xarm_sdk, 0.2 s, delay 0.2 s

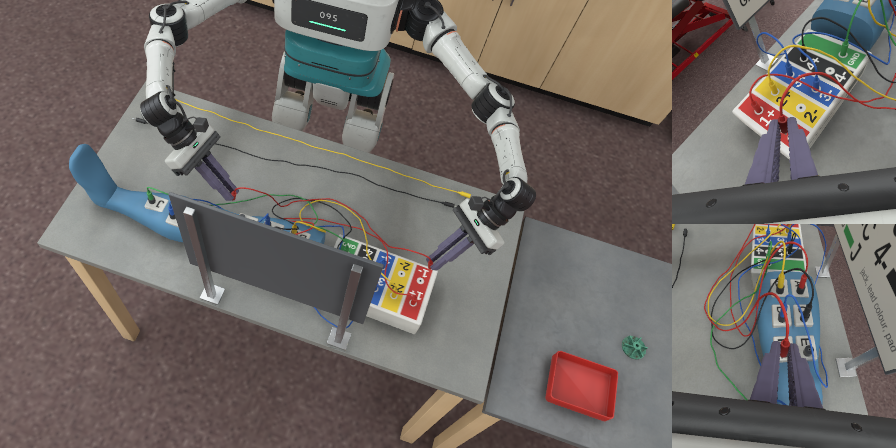R 659 -93 197, 17 64 -75, 97 -25 1, 11. L 665 426 148, 46 -48 -75, -77 -64 -6, 11. Base. Camera 1360 262 1449, -48 -6 -87, -26 96 8
right.set_servo_cartesian([659.2, -93.4, 197.3, 179.2, -41.3, 76.2])
right.set_gripper_position(74)
left.set_servo_cartesian([664.6, 426.4, 147.6, -175.2, -41.4, -53.4])
left.set_gripper_position(74)
base.move(0.0, 0.0, 0.0)

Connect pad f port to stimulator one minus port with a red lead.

right.set_servo_cartesian([671.7, -64.3, 162.8, 179.6, -52.0, 75.1])
right.set_gripper_position(1)
left.set_servo_cartesian([686.2, 410.9, 118.1, -179.6, -51.5, -45.8])
left.set_gripper_position(0)
base.move(0.1, 0.0, 0.0)
